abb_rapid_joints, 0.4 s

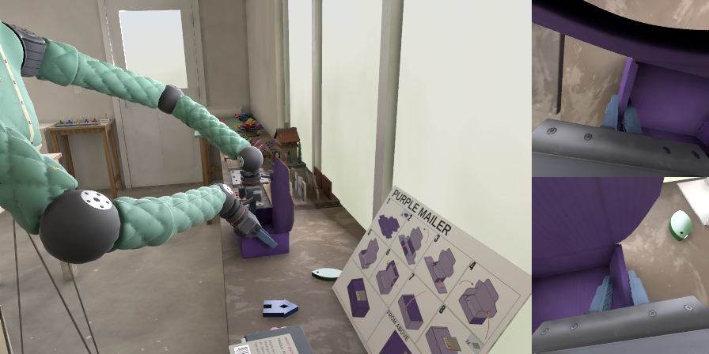R joints 54 23 -90 92 10 -66 76, 817 42 40, 70 5 -71, 16 -98 8, 28. L joints 63 44 -91 92 69 -71 61, 763 248 37, 0 0 -100, 15 -99 0, 9. Torso joints 867. Base. Camera 779 -999 560, 3 96 -29, 100 -4 -4
T_ROB_R: MoveAbsJ [54.4,23.3,-89.9,91.9,10.4,-65.8,76.1], vmax, fine, tool0;
T_ROB_R: g_MoveTo 28.4;
T_ROB_L: MoveAbsJ [62.9,44.2,-91.4,92.2,68.6,-70.5,60.8], vmax, fine, tool0;
T_ROB_L: g_MoveTo 9.0;
Set_torso [866.7];
Set_base [0.0,0.0,0.0];

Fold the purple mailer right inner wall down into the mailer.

T_ROB_R: MoveAbsJ [54.6,23.5,-90.1,91.7,10.5,-67.3,75.1], vmax, fine, tool0;
T_ROB_R: g_MoveTo 23.6;
T_ROB_L: MoveAbsJ [62.7,44.0,-91.5,91.8,68.5,-70.2,60.5], vmax, fine, tool0;
T_ROB_L: g_MoveTo 6.5;
Set_base [0.0,0.1,0.0];
